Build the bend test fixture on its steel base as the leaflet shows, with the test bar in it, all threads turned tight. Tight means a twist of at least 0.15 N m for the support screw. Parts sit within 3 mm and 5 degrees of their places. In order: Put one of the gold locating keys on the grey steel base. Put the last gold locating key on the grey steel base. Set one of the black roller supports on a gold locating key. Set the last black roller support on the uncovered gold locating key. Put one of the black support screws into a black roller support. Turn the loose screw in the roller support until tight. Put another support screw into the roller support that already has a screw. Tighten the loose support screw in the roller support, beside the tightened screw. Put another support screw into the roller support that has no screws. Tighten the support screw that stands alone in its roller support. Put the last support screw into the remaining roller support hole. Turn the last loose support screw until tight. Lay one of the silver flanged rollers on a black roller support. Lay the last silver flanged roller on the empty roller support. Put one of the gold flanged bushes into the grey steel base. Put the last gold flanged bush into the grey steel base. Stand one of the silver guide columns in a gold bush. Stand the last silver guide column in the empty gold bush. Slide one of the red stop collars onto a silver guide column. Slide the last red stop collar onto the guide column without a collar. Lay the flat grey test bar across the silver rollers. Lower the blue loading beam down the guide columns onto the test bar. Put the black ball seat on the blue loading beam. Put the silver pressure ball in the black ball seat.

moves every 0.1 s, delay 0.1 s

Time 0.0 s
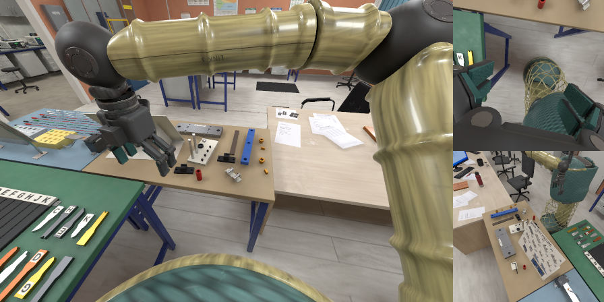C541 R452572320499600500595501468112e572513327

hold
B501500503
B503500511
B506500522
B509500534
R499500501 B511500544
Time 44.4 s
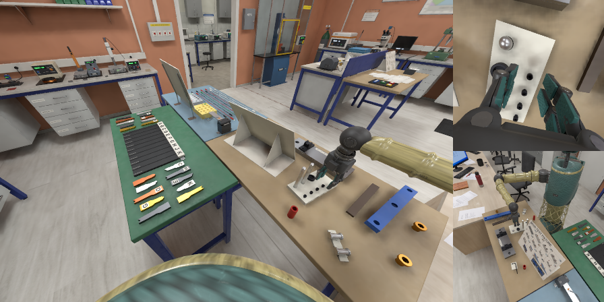C541 R616641360500600500546500411047e679580258

R500507499500500500475
R501515498
R501518498
R500515500
R499509500
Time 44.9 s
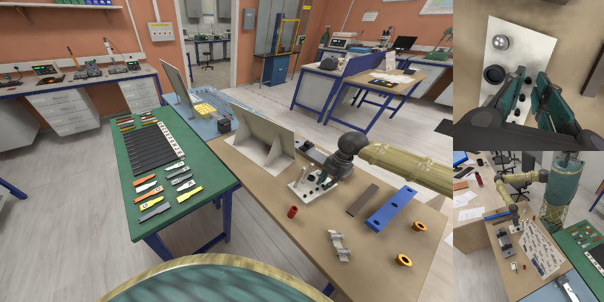C541 R617647359500600500546500411022e679581257

R499503500
hold
hold
R500499500500500500478
hold
hold
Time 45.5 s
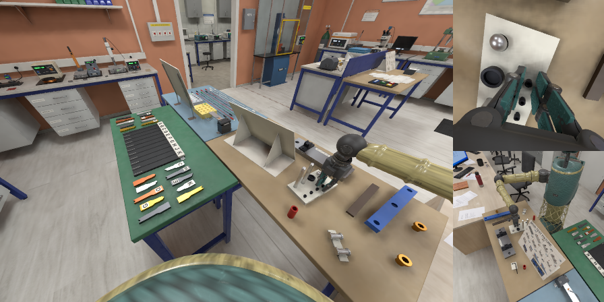C541 R617649359500600500546500411019e680582257

R499500500
hold
hold
R499486500
R500472501500501500500
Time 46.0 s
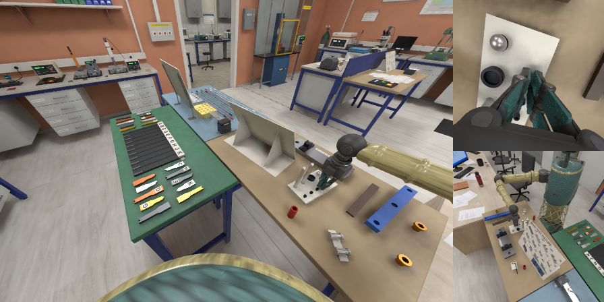C541 R617646359500600500546500411007e679581257

R505465506500506500500e499489502
R511467513500513500500e498491505
R520476523500522500500e497494509
R528485531500530500500
R532489536500535499500
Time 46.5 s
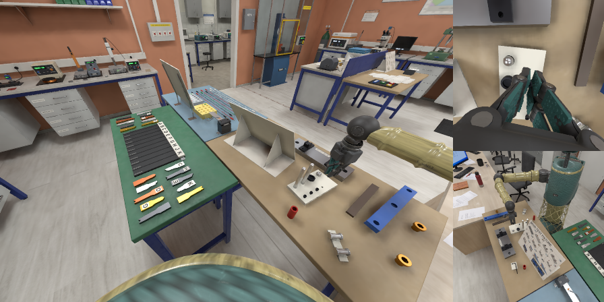C541 R624633367499600500521500402007e679578259

R532490537500536499500
R532490536501536499500
R532491536501536499500e491496520
R533493536501536499500e490499522
R532498536500535499500e488500525
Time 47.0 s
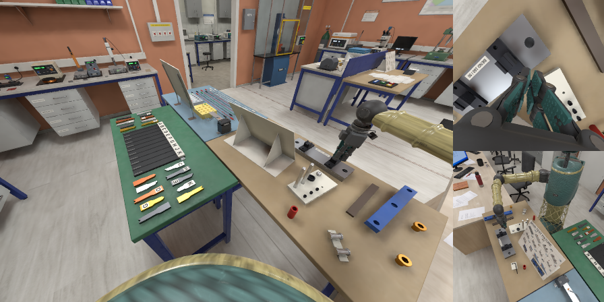C541 R644627388499600500448499414007e673574273

R528508532500531499500e489502522
R523519527501526498500e491508518
R517524519501519498500
R509525511501511499500
R504515504501505499500
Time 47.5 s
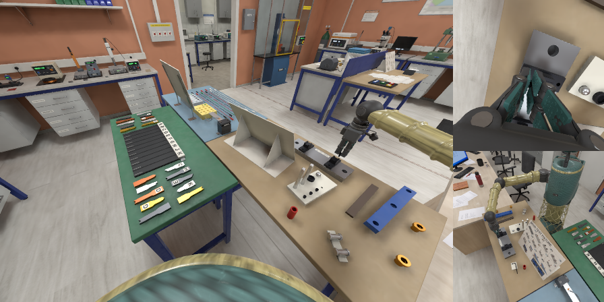C541 R655636401500600499418499442007e669578281

R500505500
hold
hold
hold
R500502500
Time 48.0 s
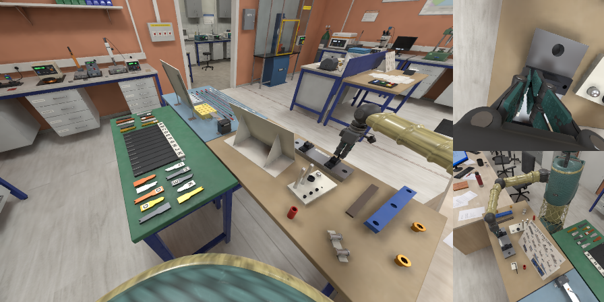C541 R655638401500600500417500444007e669579282

R499503500
R499504500
R499504500
R499504500
R499504500
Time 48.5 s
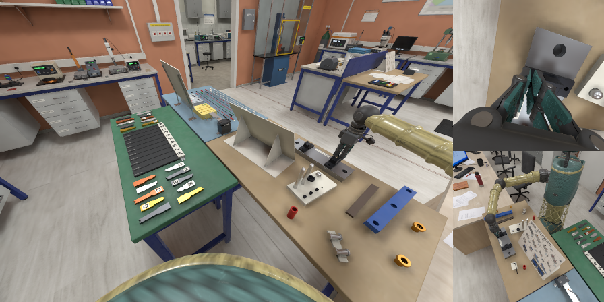C541 R655641401500600500417500444007e669580282

R499504500
R499504500
R499504500
R500504500
hold
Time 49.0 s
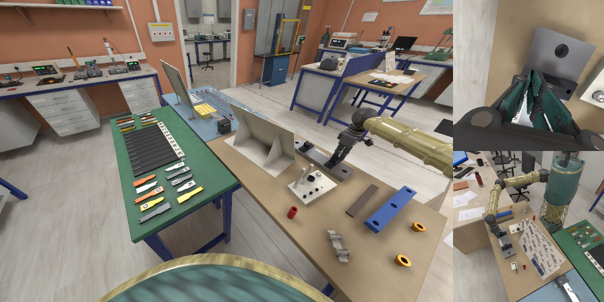C541 R655643401500600500417500444007e669581282

R499501500
hold
hold
R499500500
hold
hold
hold
R499499500
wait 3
R499499500500500500510
R499499500500500500507
hold
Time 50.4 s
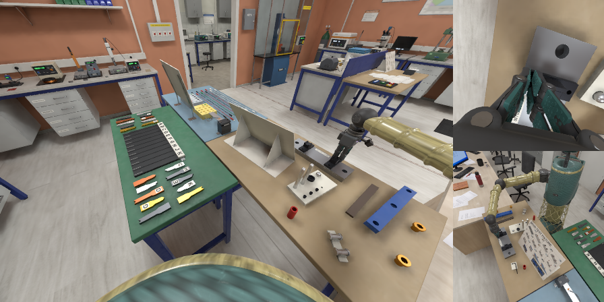C541 R655643401500600500417500444007e669581282

hold
R500500500
R501502498
R501503497
R499502497
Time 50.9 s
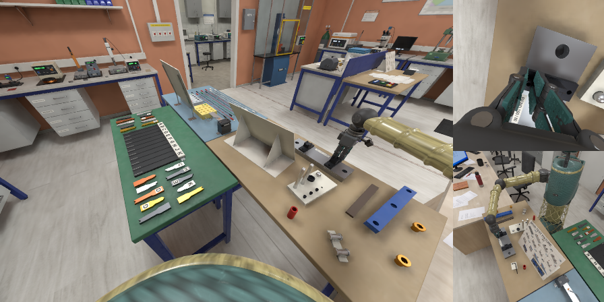C541 R656644401500600500417500444014e669581281

R498500495
R503499488
R509499482
R509499488
R505499500
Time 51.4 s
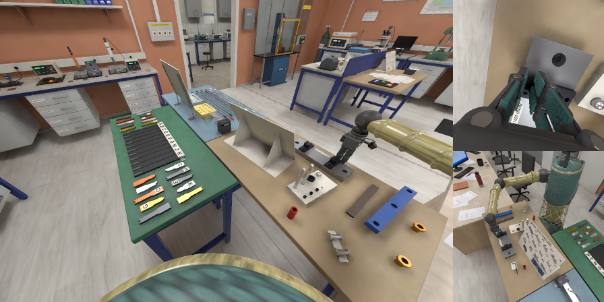C541 R659644396500600500417500445014e671581277

R496499513
R490500518
R490500511
R494500499
R502499487
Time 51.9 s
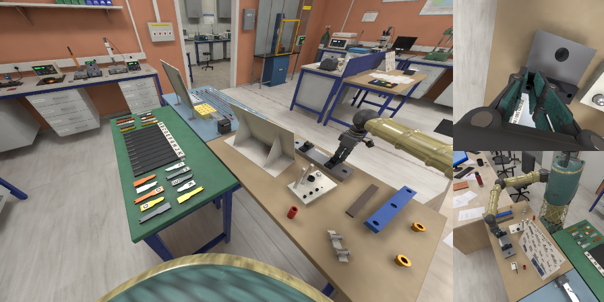C541 R656644400500600499417500444014e669581281

R509499482
R509499489
R505499500
R496499512
R490500517
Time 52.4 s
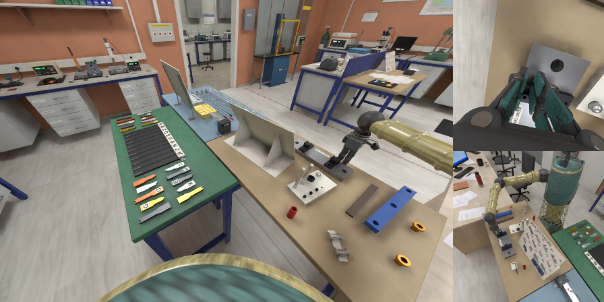C541 R659644397500600500417500444015e671581279

R490500512
R493499500e501503498
R502499488
R509499482
R509499487
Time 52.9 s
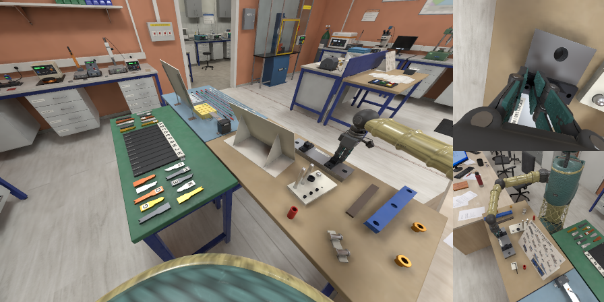C541 R657644398500600500417500445015e671581277

R506499499
R498499511
R490499517
R489500512
R493499500
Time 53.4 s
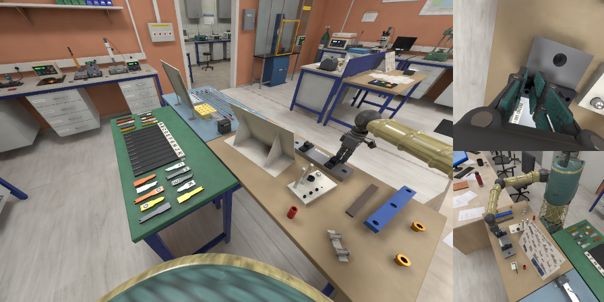C541 R656644400500600499417499444014e669581282

R503499487
R509499482
R509499488
R505499500
R496500512
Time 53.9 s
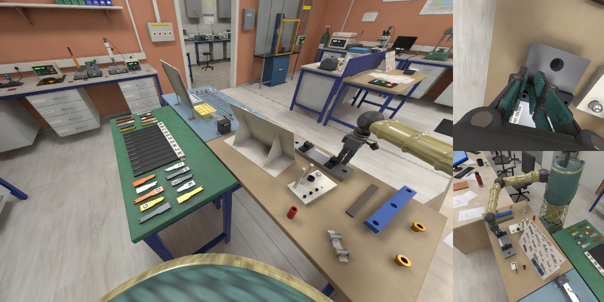C541 R659644396500600500417500445014e671581277

R490500518
R490500512
R493500500
R502499487e508504486
R509499482
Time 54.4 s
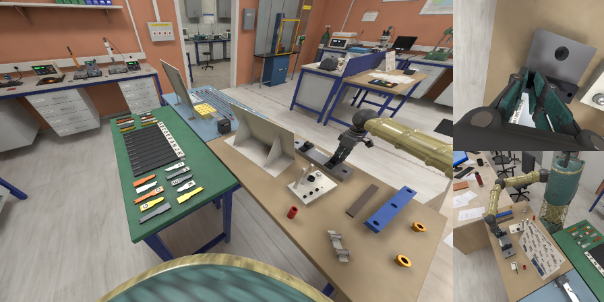C541 R656644400500600500417500444015e669580281

R509499488
R504499500
R496499513
R490500518500500500500
R490500511
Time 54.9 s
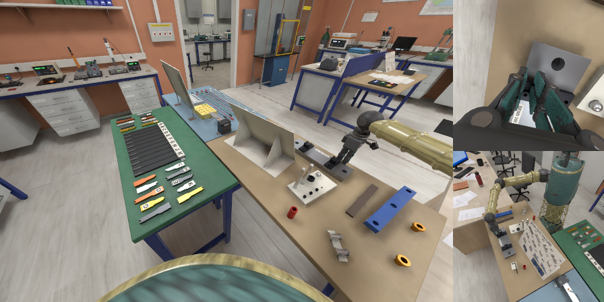C541 R658644399500600500417500444015e670581281

R494499500
R502499487
R509499482
R510499486
R507499497
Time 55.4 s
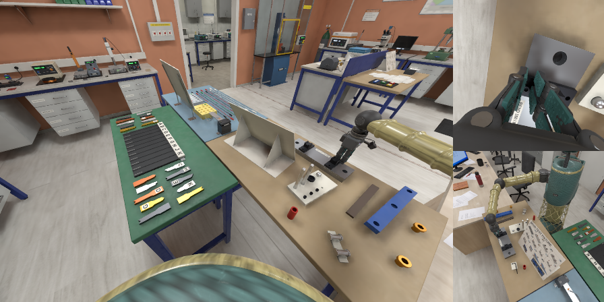C541 R658645396500600501417501444014e672581276

R497500512
R489501518
R489501513
R493500501
R502499488
